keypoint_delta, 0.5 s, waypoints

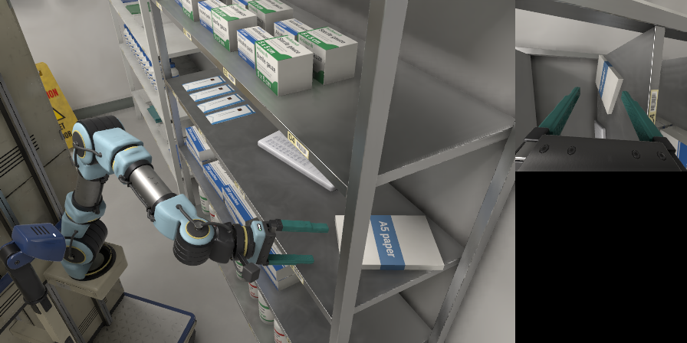R 88 635 568, 94 29 19, -28 96 -5, 79. Camera 1664, -3 62 79, 100 4 0

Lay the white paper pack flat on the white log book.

R579479538485572492494488496
